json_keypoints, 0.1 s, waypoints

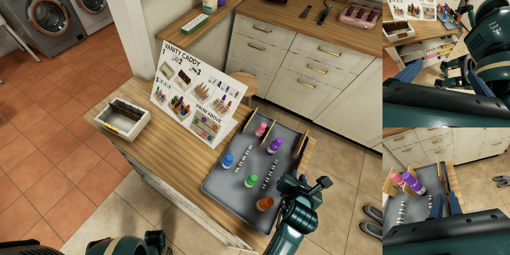R 250 -720 935, 59 -57 -57, -70 -72 0, 17. L 240 259 1183, 0 -81 -59, -99 -9 13, 110. Base. Camera 118 -336 1542, 53 -7 -84, -15 -99 -1
{"right": {"points": [179.2, -651.0, 1004.1, 262.5, -706.4, 935.2, 236.5, -733.1, 935.3]}, "left": {"points": [240.4, 355.5, 1254.0, 176.3, 252.4, 1191.7, 304.6, 264.6, 1175.0]}, "base": [0.0, 0.0, 0.000]}

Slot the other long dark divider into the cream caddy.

{"right": {"points": [188.5, -660.4, 974.4, 271.8, -715.8, 905.5, 245.8, -742.4, 905.6]}, "left": {"points": [240.7, 355.3, 1254.0, 176.5, 252.2, 1191.7, 304.8, 264.4, 1174.9]}, "base": [-0.1, -0.1, 0.000]}
